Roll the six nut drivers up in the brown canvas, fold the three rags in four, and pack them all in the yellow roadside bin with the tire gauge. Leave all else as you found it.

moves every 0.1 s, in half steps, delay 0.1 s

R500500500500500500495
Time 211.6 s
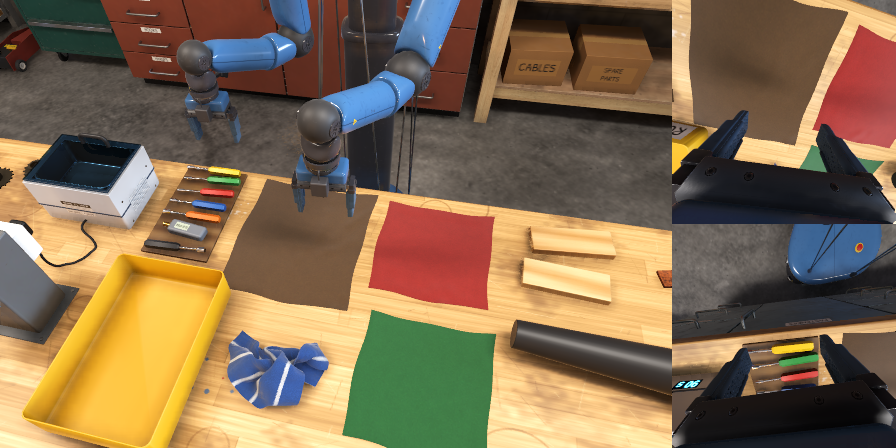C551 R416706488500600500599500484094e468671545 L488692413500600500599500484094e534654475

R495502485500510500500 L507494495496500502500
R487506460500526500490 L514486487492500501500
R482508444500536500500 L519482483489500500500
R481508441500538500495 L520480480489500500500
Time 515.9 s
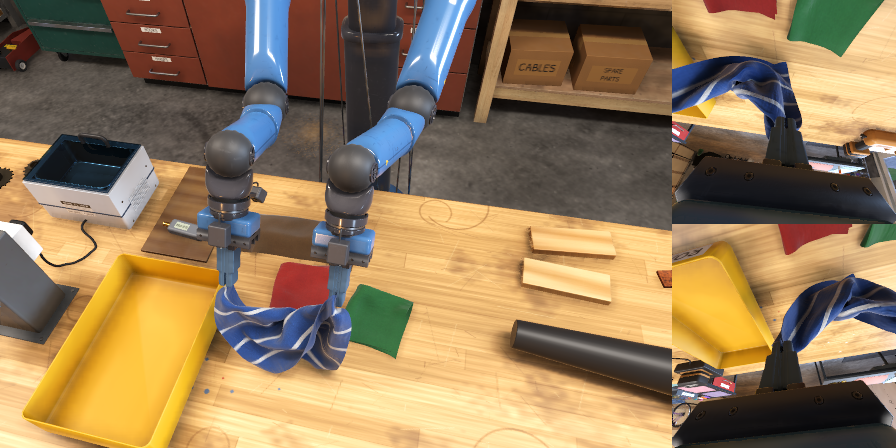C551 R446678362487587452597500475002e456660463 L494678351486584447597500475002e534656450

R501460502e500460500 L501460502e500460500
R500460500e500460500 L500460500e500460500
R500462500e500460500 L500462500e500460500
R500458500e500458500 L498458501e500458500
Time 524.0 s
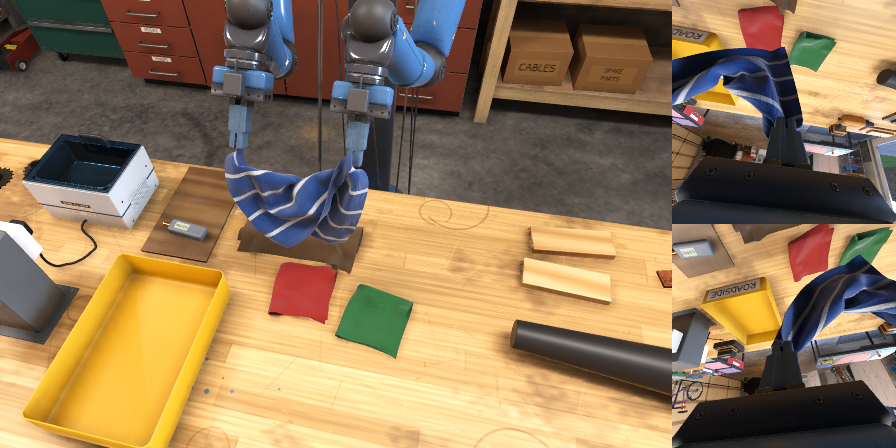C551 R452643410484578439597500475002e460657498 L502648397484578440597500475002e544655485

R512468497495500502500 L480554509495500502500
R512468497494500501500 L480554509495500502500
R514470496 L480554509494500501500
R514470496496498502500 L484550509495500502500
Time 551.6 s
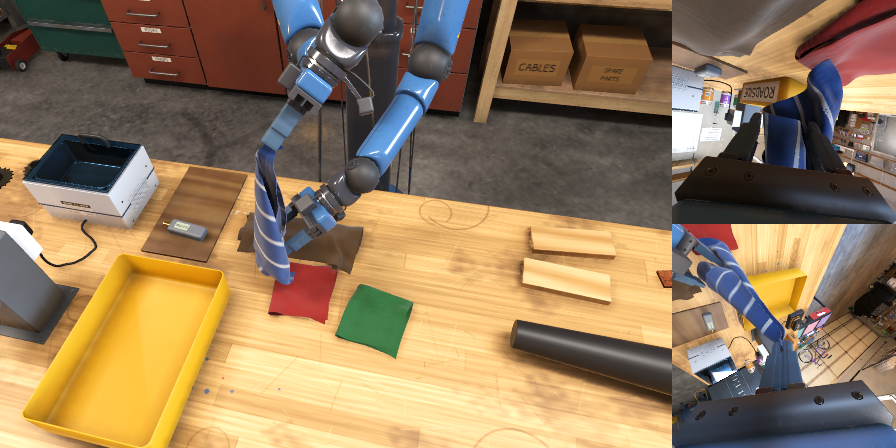C551 R469630395437563455514452413002e482642480 L459704401419539458546500411060e548658491

hold
hold
hold
hold
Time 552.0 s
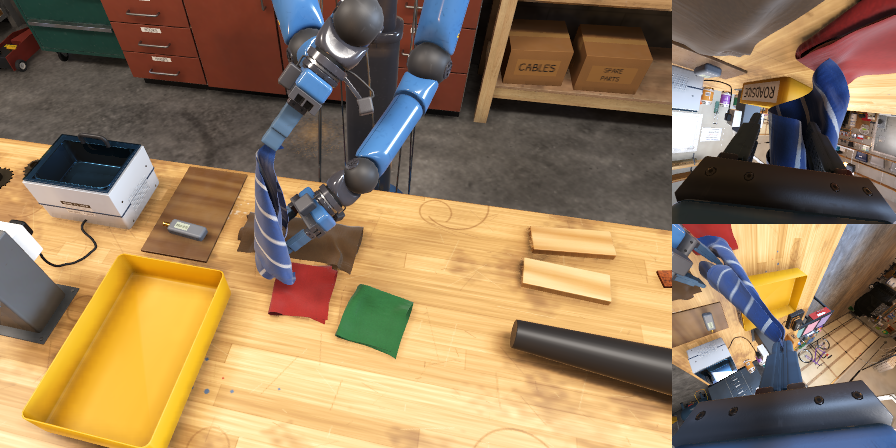C551 R469630395437563455514452413002e482642480 L459704401419539458546500411060e548658491

hold
hold
hold
hold
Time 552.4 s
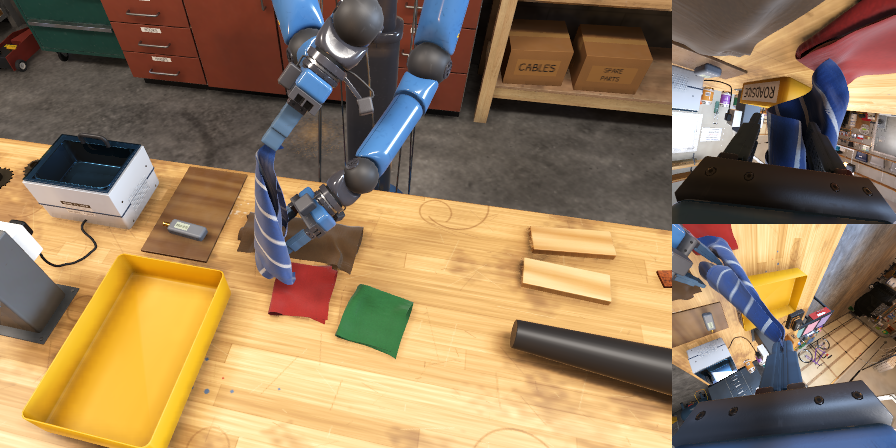C551 R469630395437563455514452413002e482642480 L459704401419539458546500411060e548658491

hold
hold
hold
hold
hold
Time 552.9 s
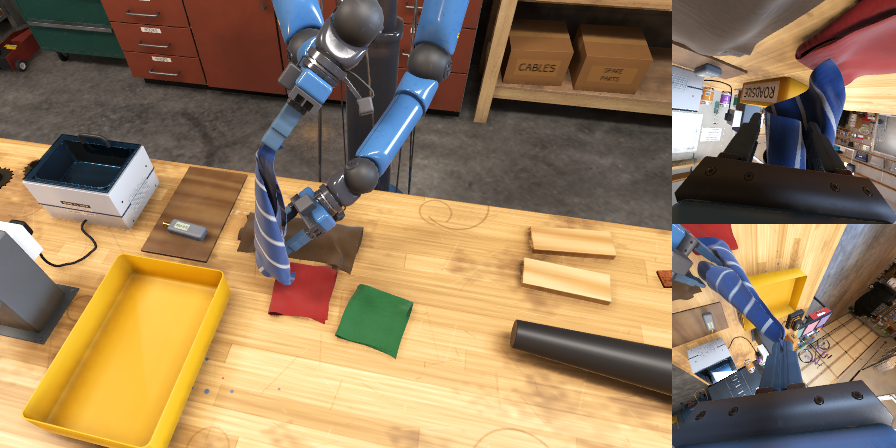C551 R469630395437563455514452413002e482642480 L459704401419539458546500411060e548658491

hold
hold
hold
hold
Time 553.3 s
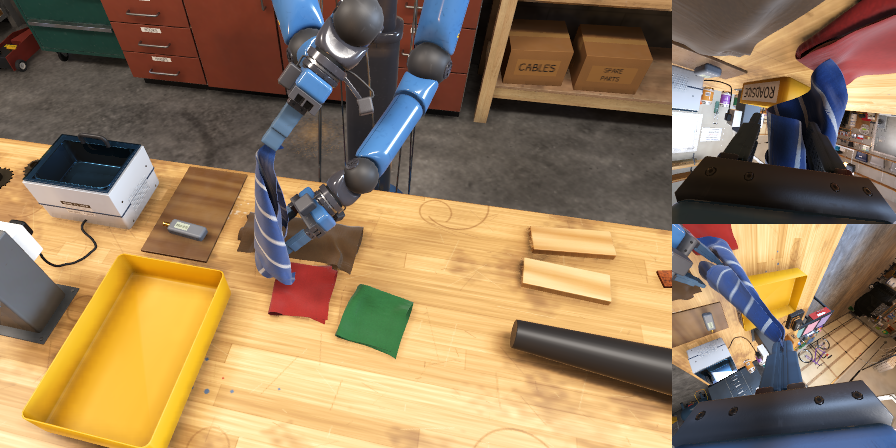C551 R469630395437563455514452413002e482642480 L459704401419539458546500411060e548658491

hold
hold
L500500500500500500494
hold
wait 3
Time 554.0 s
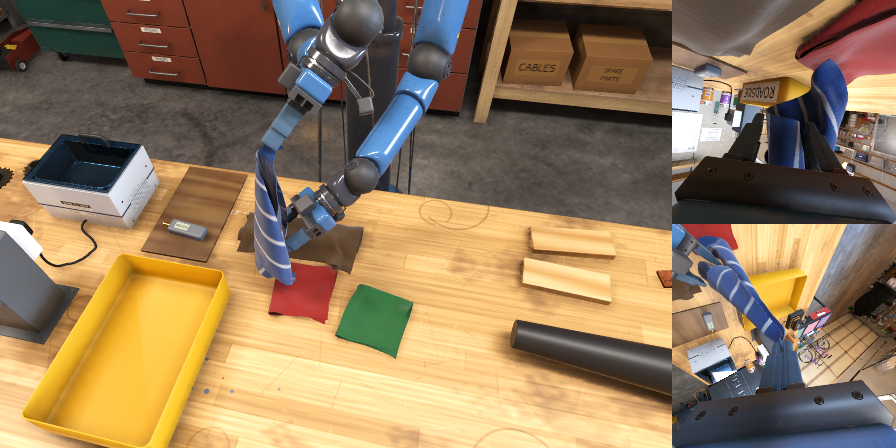C551 R469630395437563455514452413002e482642480 L459704401419539458546500411054e548658491

hold
L500498500500500500494
hold
L499500498
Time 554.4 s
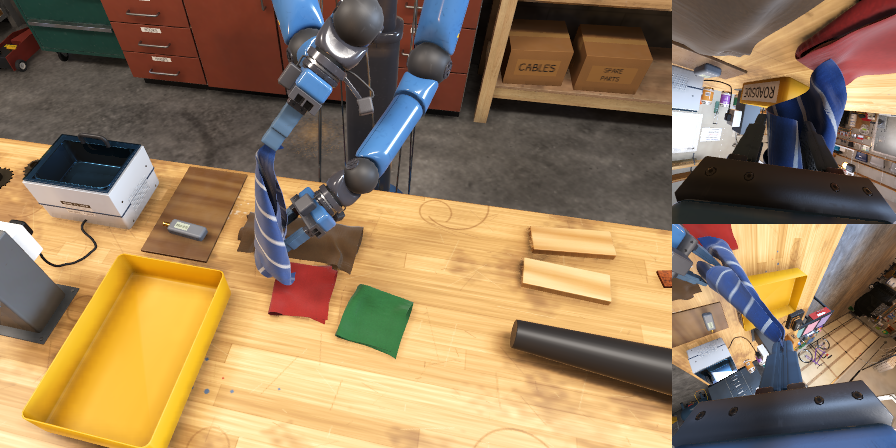C551 R469630395437563455514452413002e482642480 L459704401419539458546501411048e548658490

hold
hold
L501500502500500500493
hold
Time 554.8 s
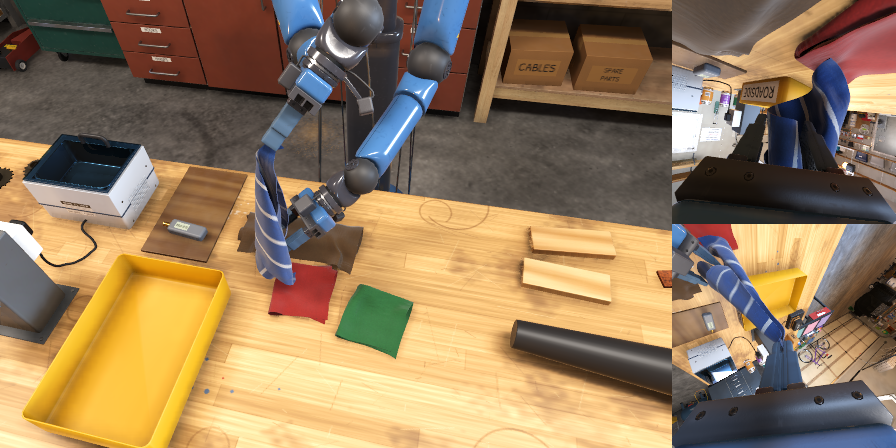C551 R469630395437563455514452413002e482642480 L459704400419539458546500411041e548658490

L498498501
L498498501500500500495
L500500500
hold
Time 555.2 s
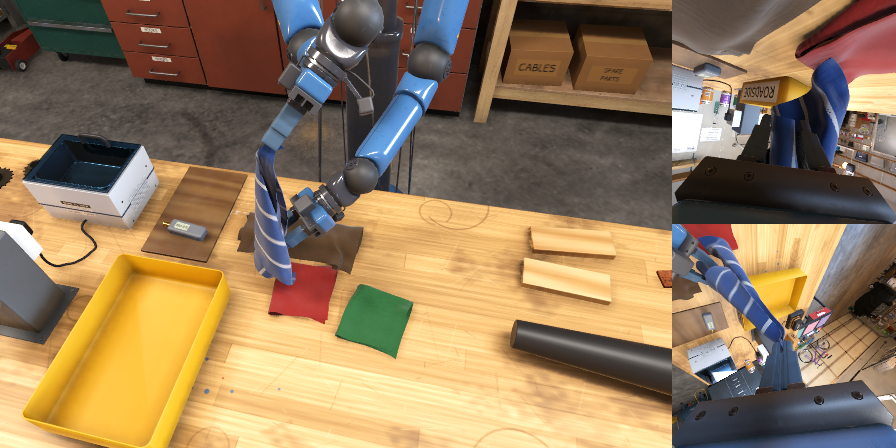C551 R469630395437563455514452413002e482642480 L459704400419539458546500411036e548658490

hold
L500498500500500500493
hold
L499500498
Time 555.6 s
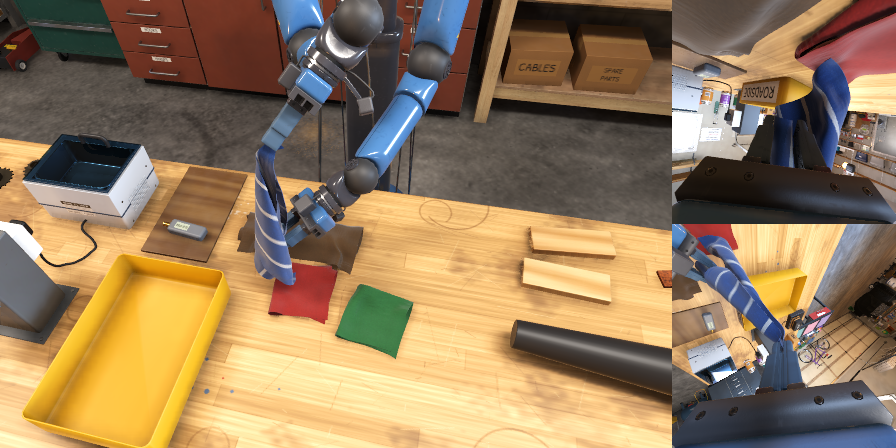C551 R469630395437563455514452413002e482642480 L459704400419539458546500411029e548658490

L499500498500500500495
hold
L500498500500500500494
hold
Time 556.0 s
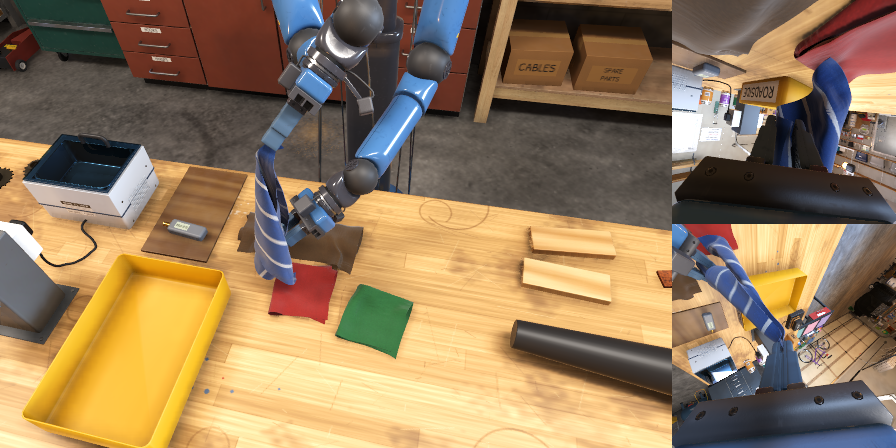C551 R469630395437563455514452413002e482642480 L459704400419539458546500411018e548658490

L500500500
L500500500500500500495
hold
hold
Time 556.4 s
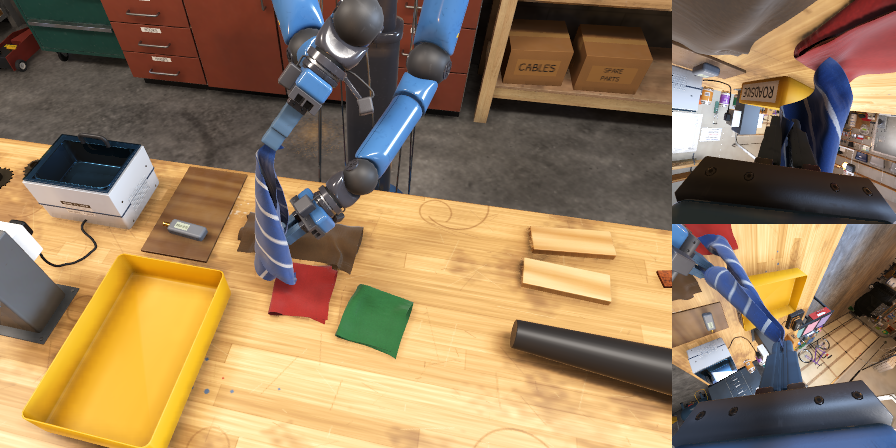C551 R469630395437563455514452413002e482642480 L459704400419540458546501411013e547658490

hold
L500500500500500500493
L500500500500500500493
hold
hold
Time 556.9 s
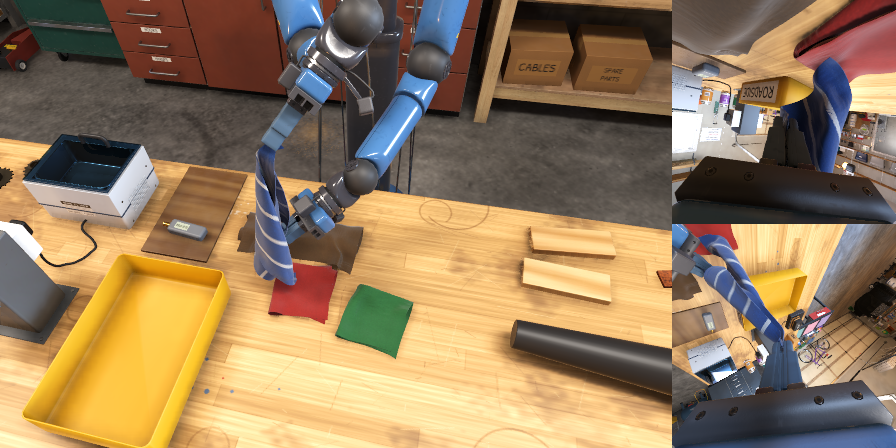C551 R469630395437563455514452413002e482642480 L459704400419540458546501411007e547658490

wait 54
R501500502504492505500 L523494507499498498500
R501500502510482509500 L546488515501496497500
R501498502513480510500 L556486517503496497500
R501496502513480510500 L555484515503496497500
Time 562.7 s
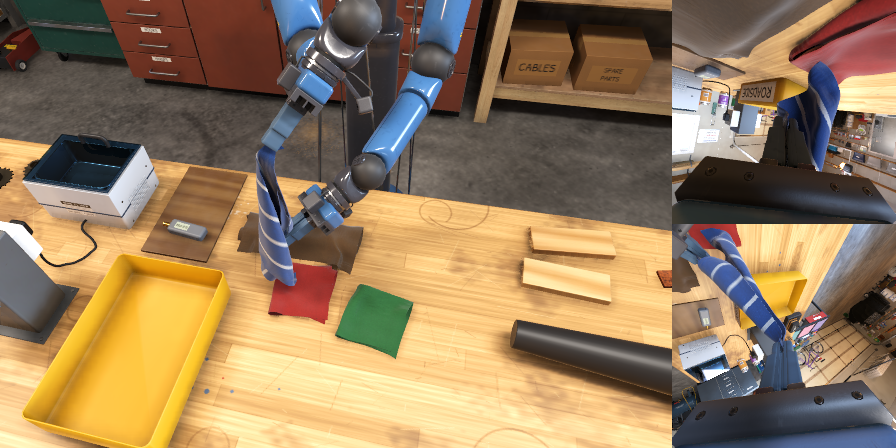C551 R469630395439563453525459412002e482642481 L467702402420542456548500412007e552661496

R501498502511480510500 L553486516503496497500
R498500501511480510500 L552486514500496496500
R498502501512480508500 L553478507495498489500
R499504503511478506500 L556470497493498484500
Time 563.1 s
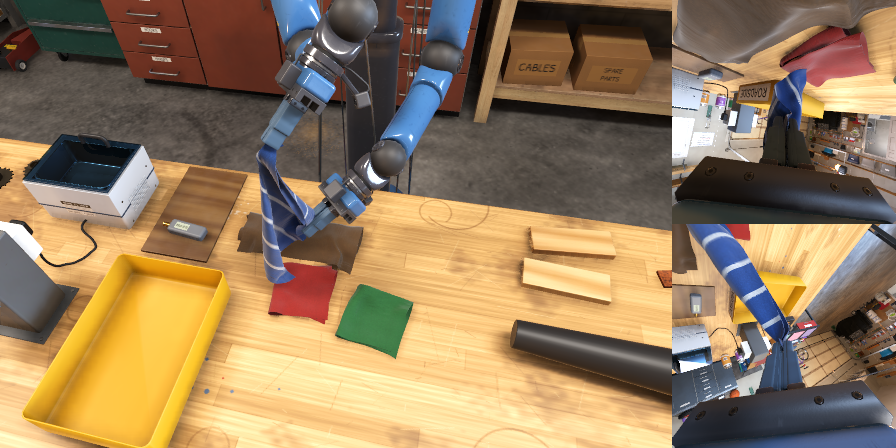C551 R469630395442564449541469414002e480644482 L479698405424545454550498414007e558663503

R499504503510478507500 L557466495491500480500
R499504503510480507500 L555464496489500481500
R500504504511480506500 L555464496489500481500
R502504504511478506500 L557464495491500480500
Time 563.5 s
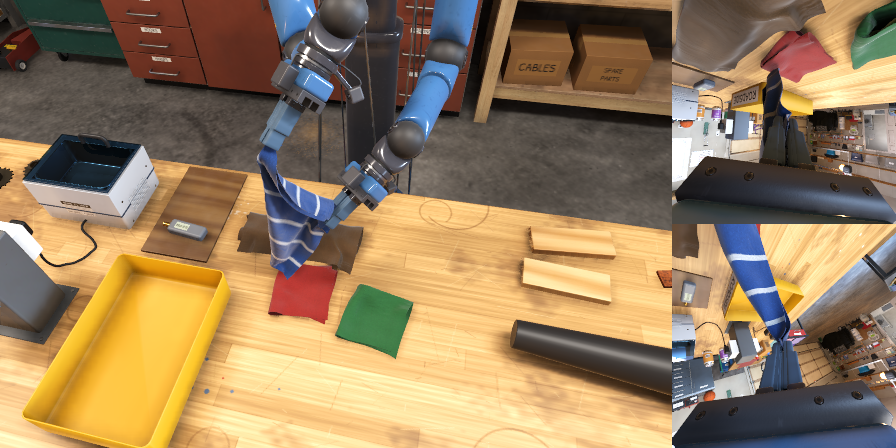C551 R469631396447565446555478420002e479646484 L491691403431552450549484415007e561664507

R500504504510478507500 L557466495491500480500
R500504504509480505500 L556464493489502479500
R499508507508480503500 L552458488489504474500
R499512507508480503500 L548454485489506470500
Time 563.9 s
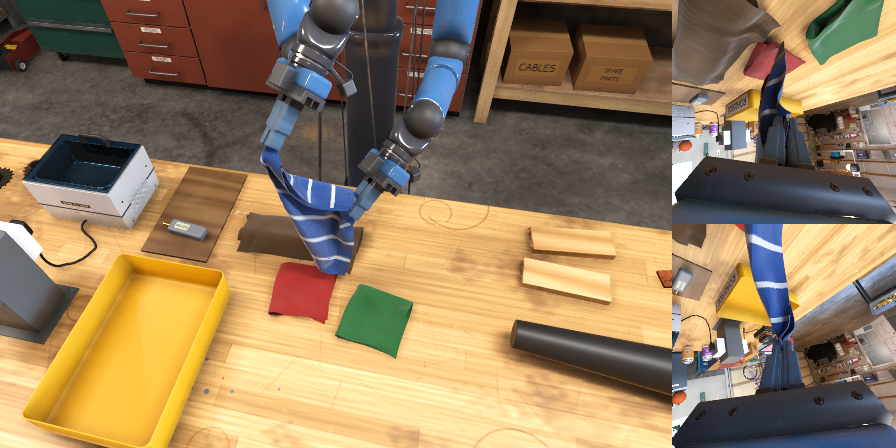C551 R469633397454567442568485428002e477648486 L504682402440559447544469416007e562664508

R499514507508480503500 L545452483487506466500
R500514509508480503500 L547452482485506465500
R500512509507480501500 L547452482486508467500
R501512508507478501500 L549452483487508466500
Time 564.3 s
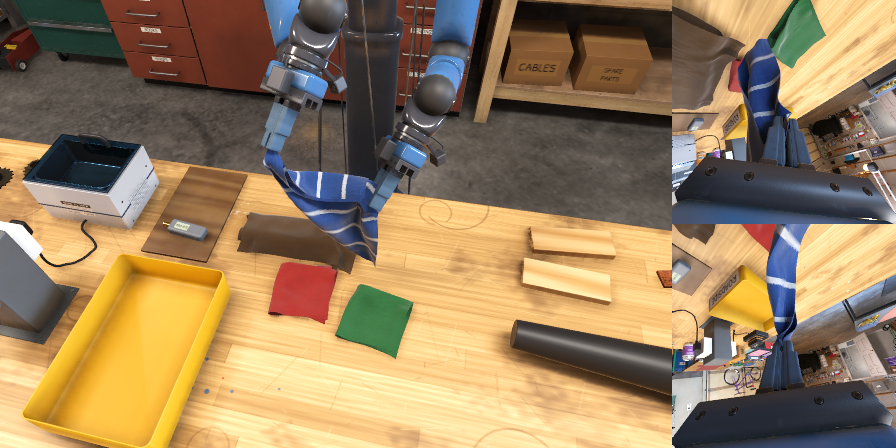C551 R469636398462570440579490439002e474650489 L514672398453567443529451418007e561663503

R502514510506478504500 L549450483487506466500
R500514511506480504500 L547450484487506466500
R499516512507482501500 L539456485492508471500
R500520511509482500500 L531462486497508473500
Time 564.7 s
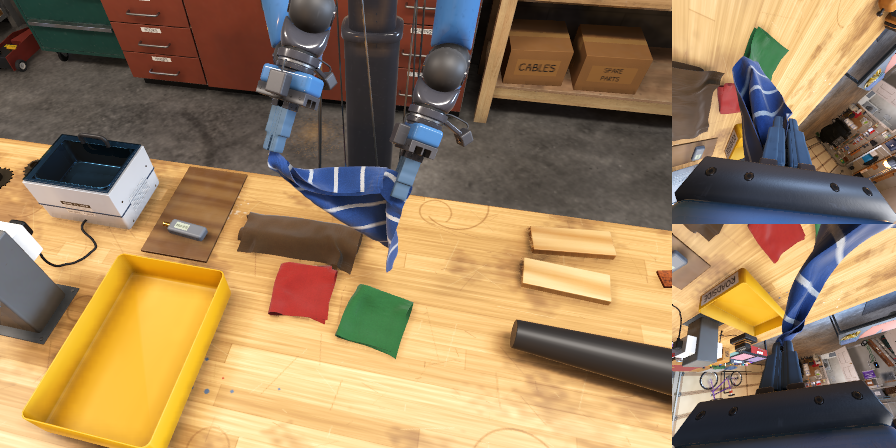C551 R469639401470572438587495452002e471652492 L524662394466572439511439422007e560661496

R500520511509482500500 L527462486500508474500
R499520512507482501500 L527462486500508476500
R499518512507482501500 L529464487498508477500
R501518513507482501500 L530464489498508477500
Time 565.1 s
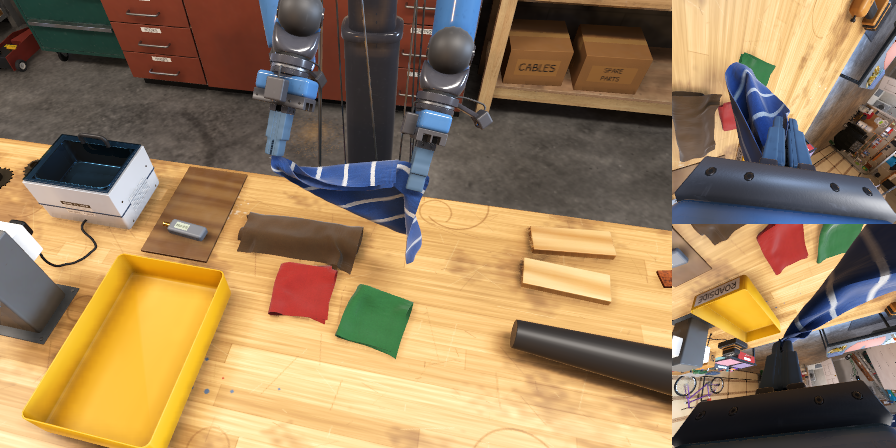C551 R469643403478576439593498464002e469654495 L530654391477577440494437422007e558658487

R501518513509482500500 L528462490498510477500
R501518513507484501500 L526464489499508478500
R499510507504490500500 L516478493501504487500
R499504503 L505492498
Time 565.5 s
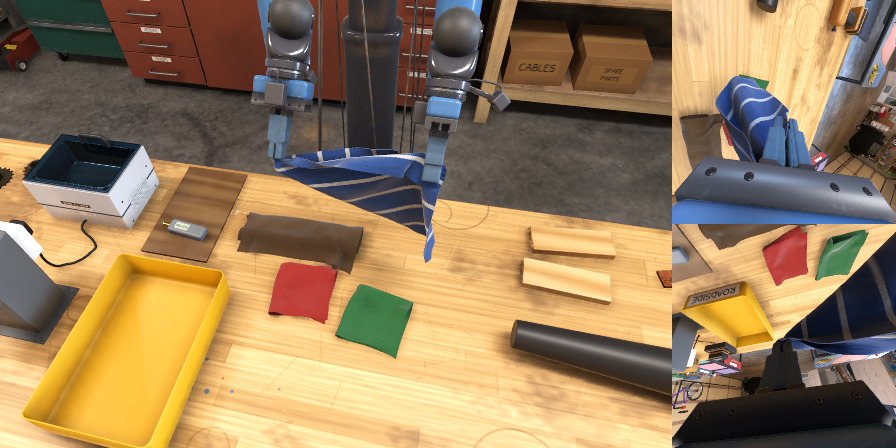C551 R469647405484579440597500474002e467656497 L535647389485579441481439423007e557655480

hold
hold
hold
hold
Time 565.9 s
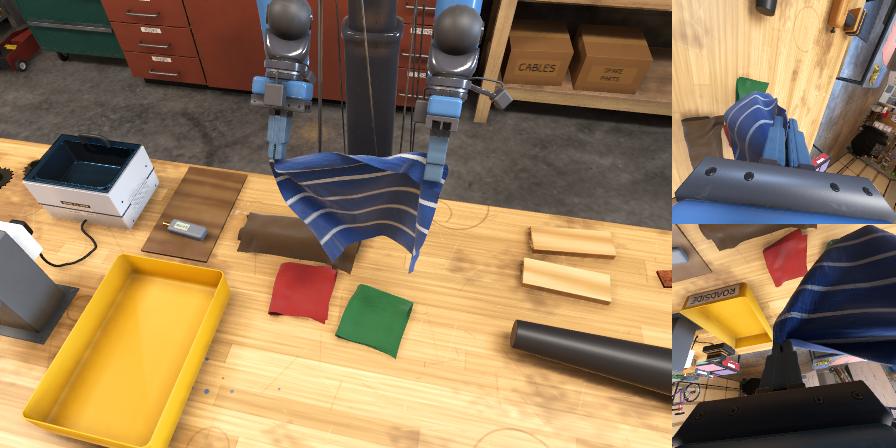C551 R469647405485579441597500475002e467656497 L535647389485579441481439423007e557655480

hold
hold
hold
hold
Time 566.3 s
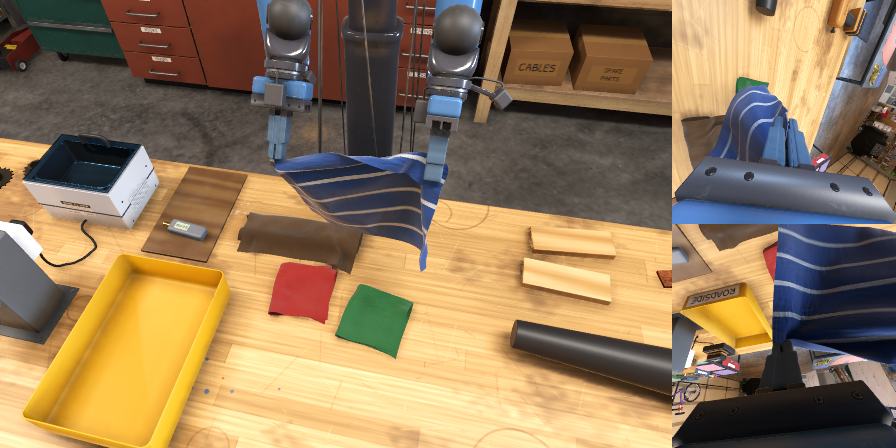C551 R469647405485579441597500474002e467656497 L535647389485579441481439423007e557655480

hold
hold
hold
hold
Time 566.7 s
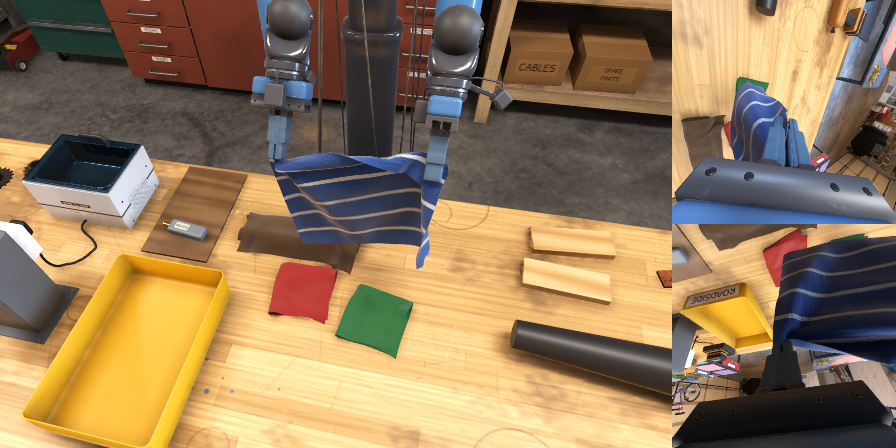C551 R469647405485579441597500474002e467656497 L535647389485579441481439423007e557655480

hold
hold
hold
hold
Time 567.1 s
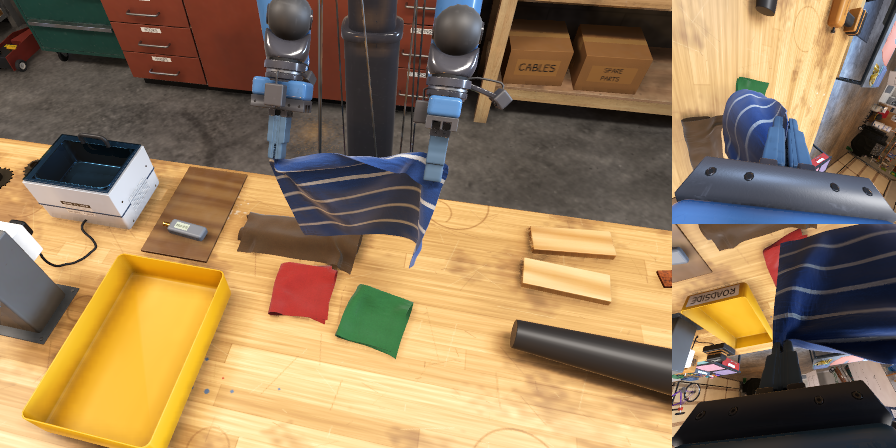C551 R469647405485579441597500474002e467656497 L535647389485579441481439423007e557655480

hold
hold
hold
hold
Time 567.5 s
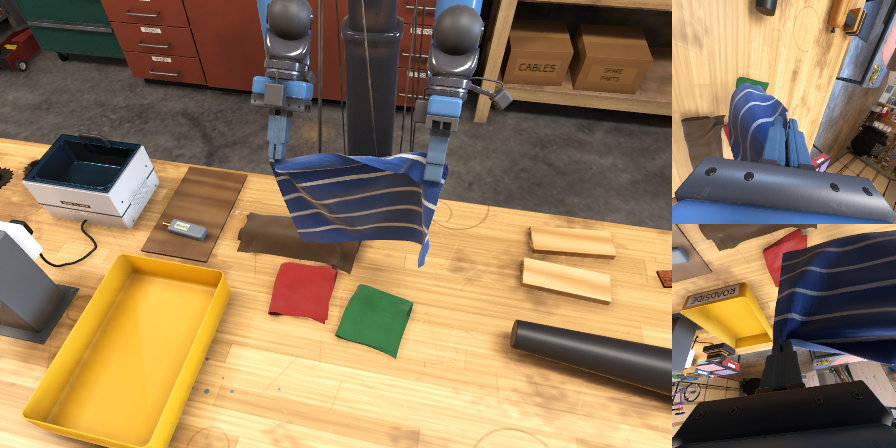C551 R469647405485579441597500474002e467656497 L535647389485579441481439423007e557655480

hold
R527496488 L529502487
R555494476 L559506474
R568492470 L571506469502500499500
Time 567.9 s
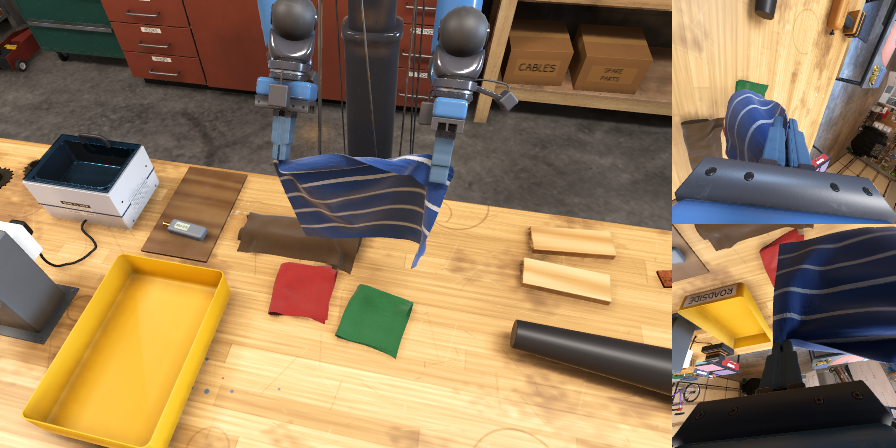C551 R474646403485579441597500474002e470654494 L541647386485579441481439423007e559655479

R570494469 L571506469
R567492468 L570506469
R564492472 L569506472
R562492473 L567504473502500499500
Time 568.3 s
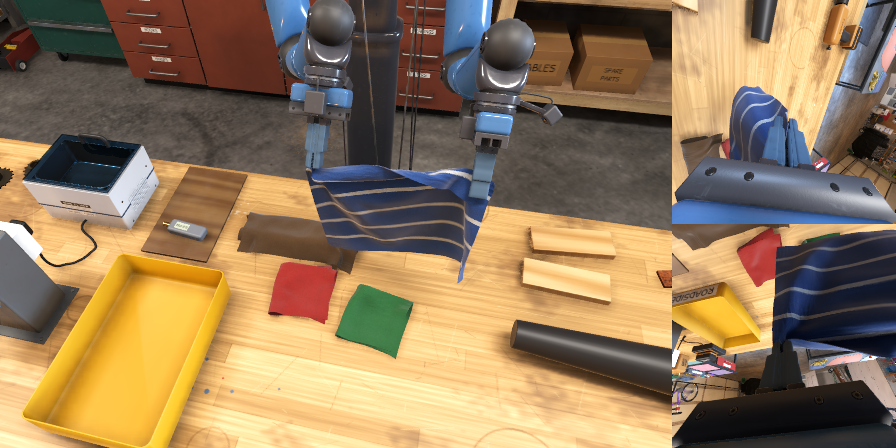C551 R490645395484579441597500474002e477649488 L557649379485580442481440423007e566653475

R562492473 L566504471
R562492473 L566506471
R564494472 L570506469
R566494471 L570506471502500499500
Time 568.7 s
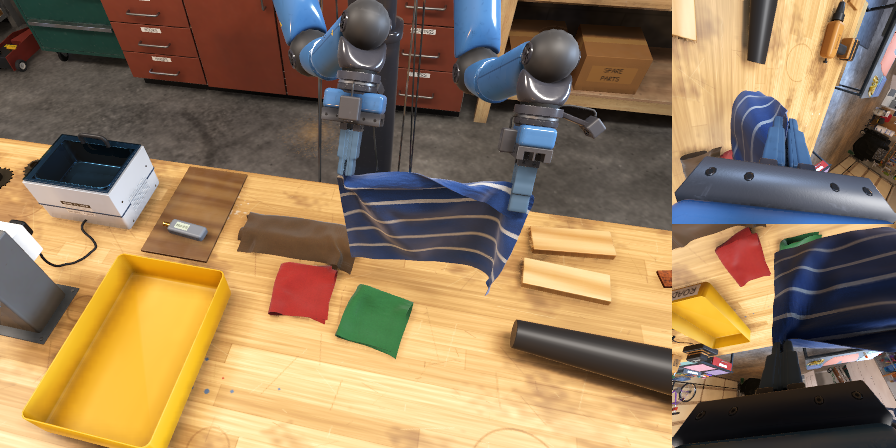C551 R503644389484579441597500474002e484643483 L571650372485580442480441422007e572650470

R560492473 L565504474
R537494484 L539502485
hold
L496498502
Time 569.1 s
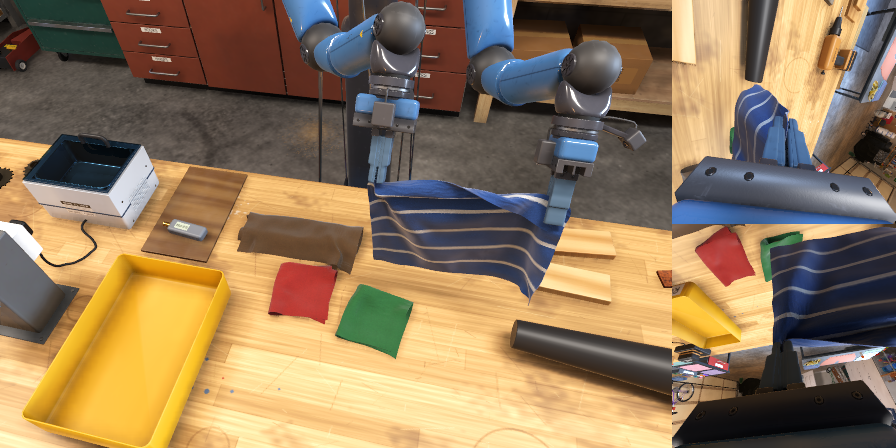C551 R513643385484579441597500474002e489639480 L581651368485581443480441421007e576648467

hold
hold
R500500500501500502500
hold
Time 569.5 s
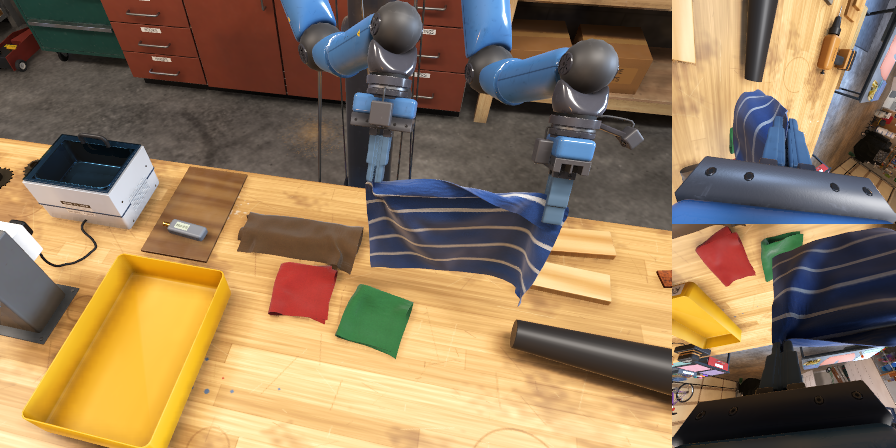C551 R511643385484579441597500474002e489639480 L580651368486581443480441421007e576648467

R502506499e500508500 L503506501e501506497
R500520500e500522500 L501520502e501520497
R498536501e498536501 L500534500e500534500
R498546501e497544503 L500546500e499542503
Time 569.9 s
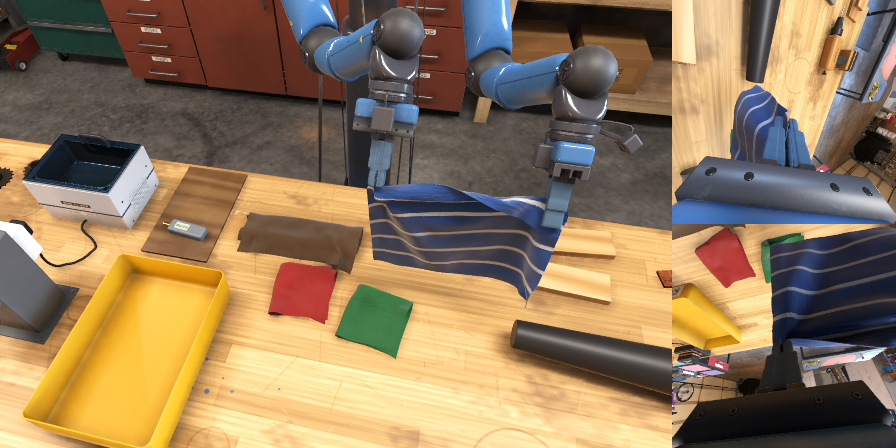C551 R512647385484579441597500475002e489643480 L580656368486581443480441421007e576652467

R498552501e498546505 L500552500e500544504
R500544500e499544503 L500544500e499542503
R500540500e500542500 L500540500e500540500
R500538500e500542500 L501538502e499540498
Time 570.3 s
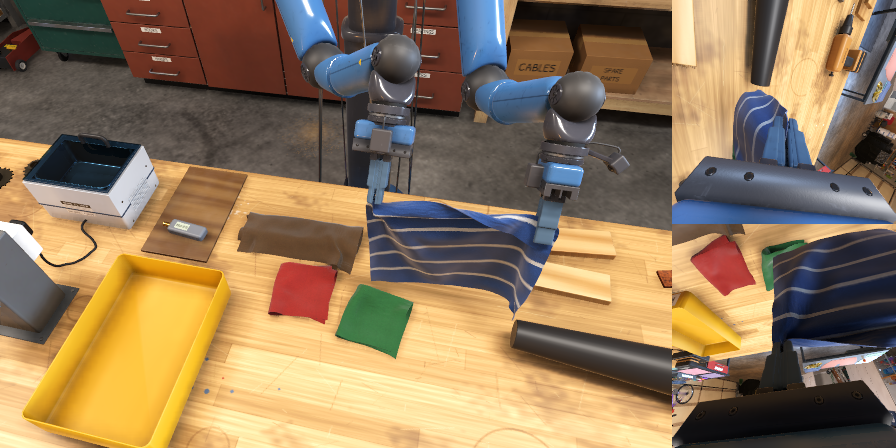C551 R512658385484579441597500475002e489653480 L580666368486581443480441421007e576662468

R498538501e500542500 L501538502e501540497
R498528501e501538497 L500528500e502538495
R498512501e503524497 L500514500e501522493
hold
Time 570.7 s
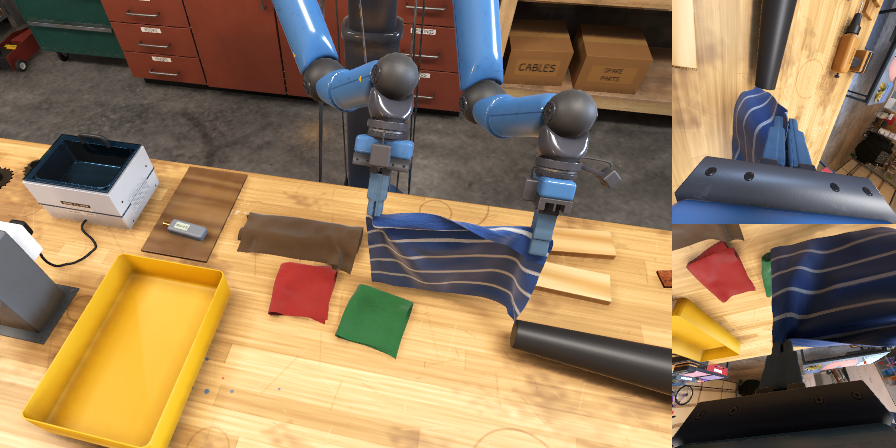C551 R512664385484579441597500475002e489660480 L580673368486581443480441421007e576669467

hold
hold
hold
hold
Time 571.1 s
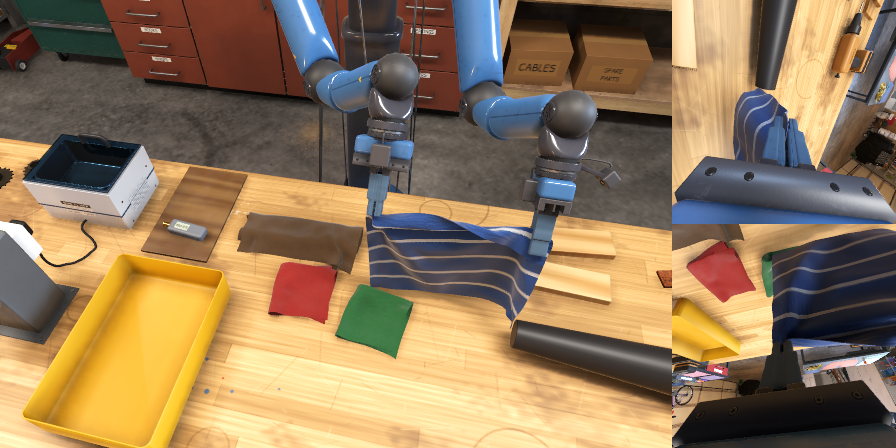C551 R512664385484579441597500475002e489660480 L580672368486581443480441421007e576669467

R500502500
hold
hold
hold
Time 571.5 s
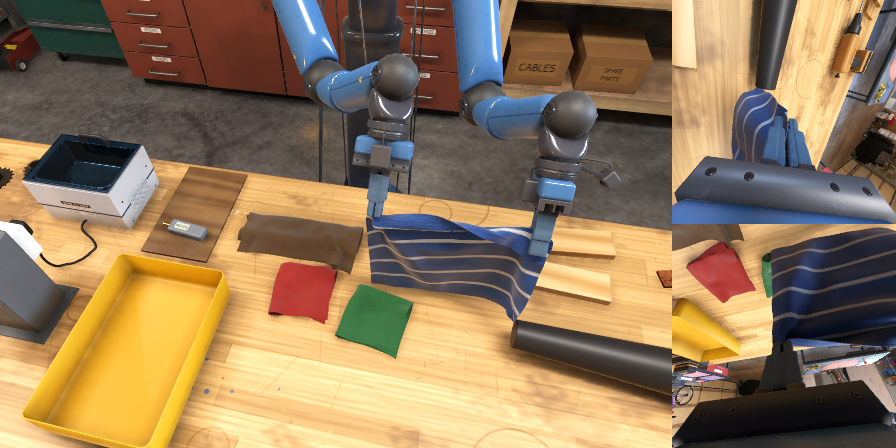C551 R512664385484579441597500474002e489660480 L580673368486581443480441421007e576669467

hold
hold
hold
hold
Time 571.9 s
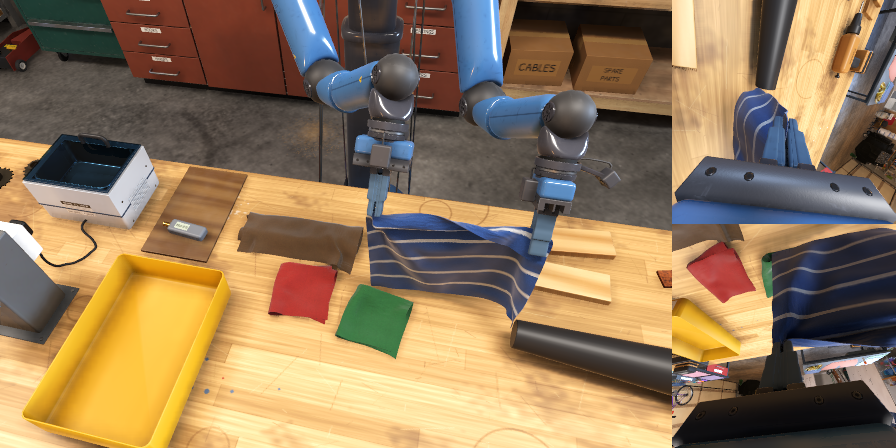C551 R512664385484579441597500475002e489660480 L580673368486581443480441421007e576669467

hold
hold
hold
hold
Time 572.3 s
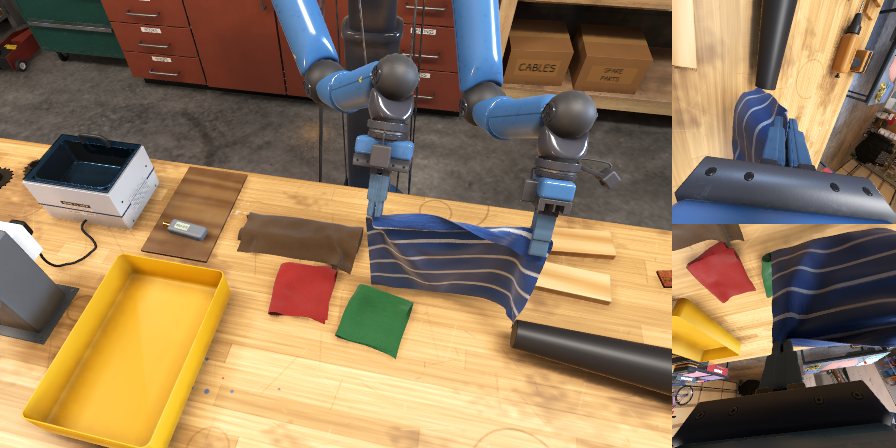C551 R512664385484579441597500475002e489660480 L580673368486581443480441421007e576669467

hold
R503524516502500499500 L506524513502500499500
R505544531506500499500 L511546526504500498500
R507544536508500499500 L512542532
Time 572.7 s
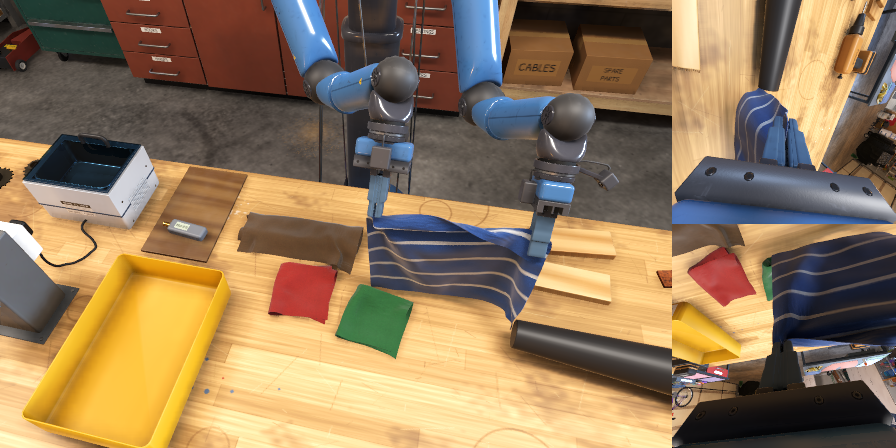C551 R512669388485580442597500475002e488663482 L581678371486582444480443421007e576671470

R509530535506500499500 L510526533
R506524534504500500500 L509524531
R506524534504500500500 L507524532
R507528536504500500500 L507526532
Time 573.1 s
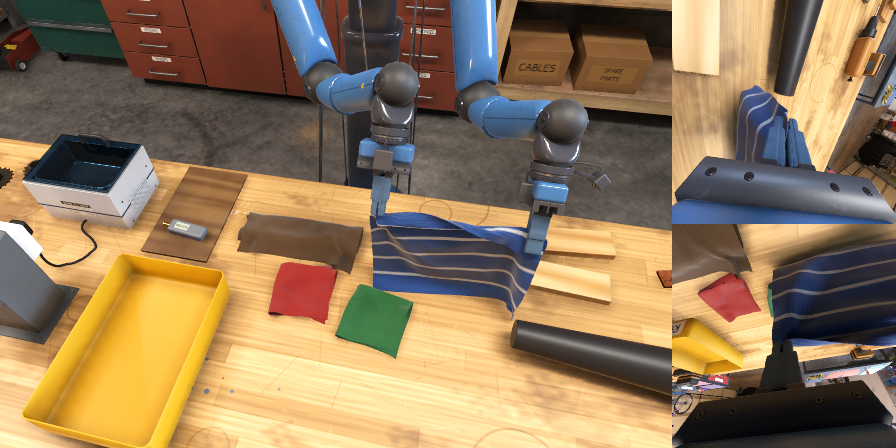C551 R515675396486583446597500475002e488667487 L583684377486582444480443421007e575676478

R508530538504500500500 L507526532502500499500
R508530538504500498500 L508526534
R508532538505500498500 L508526534502500499500
R508532538506500499500 L508526534
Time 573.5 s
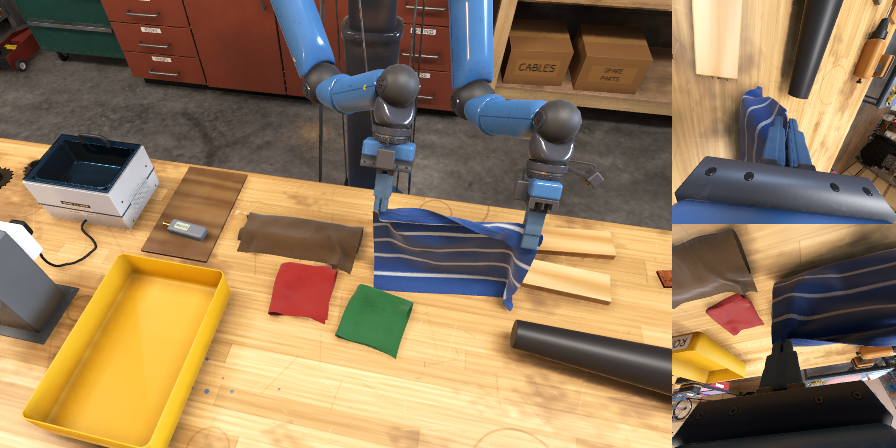C551 R516682404487585448597500475002e486671493 L585690385487583445480444420007e575679485

R508532538504500500500 L508526534503500501500
R510538542504500500500 L509532535
R511542545506500499500 L510536537
R511544545506500499500 L511538539502500499500
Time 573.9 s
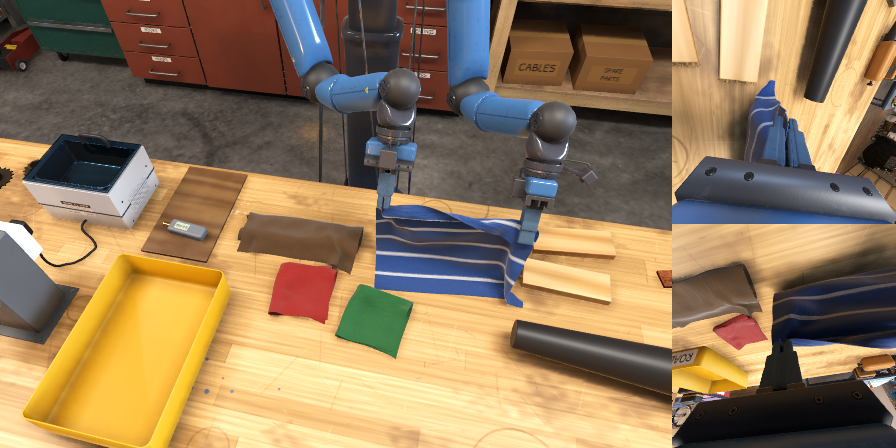C551 R519690413487587452597501475002e485675500 L587697392486583446480444419007e574682493

R511544545506500499500 L511538539
R509546546506500499500 L510538537
R509546546507500497500 L508538538502502499500
R510544544507500497500 L510538537
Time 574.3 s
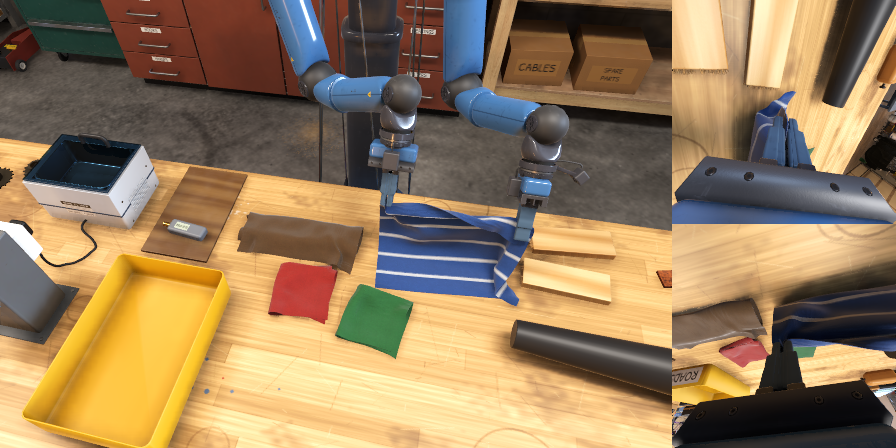C551 R521701423488589456597500475002e482678507 L589705401487584447479445419007e572684502

R510544542508500499500 L510538537502500499500
R510546542508500499500 L509536535
R510546542508500499500 L509536535502500499500
R510544542506500499500 L509538535
